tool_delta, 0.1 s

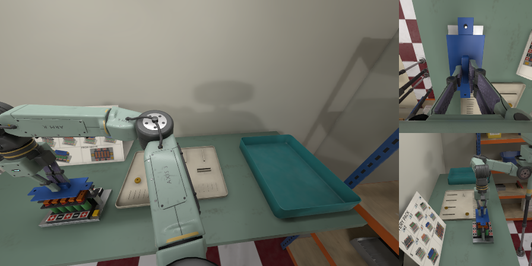R -474 401 270, 0 100 1, -11 0 99, 13. Base. Camera 562, 0 58 81, 100 0 0

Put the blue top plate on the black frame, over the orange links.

R501500510500501500487
